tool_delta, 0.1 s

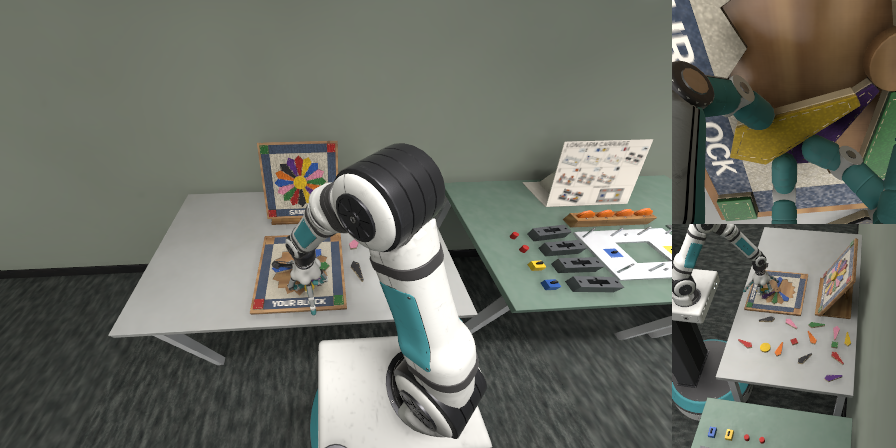R -98 757 375, -1 100 1, 85 0 53, 29, tips 0 -24 133, 103 -34 136, 12 17 133, -13 19 133, -104 -34 137. Base. Camera 797, 0 75 66, 100 0 0

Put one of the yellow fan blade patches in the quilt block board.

R500500503500500500485t500503498i500500500m500499499r500497499l500500500 B500500500
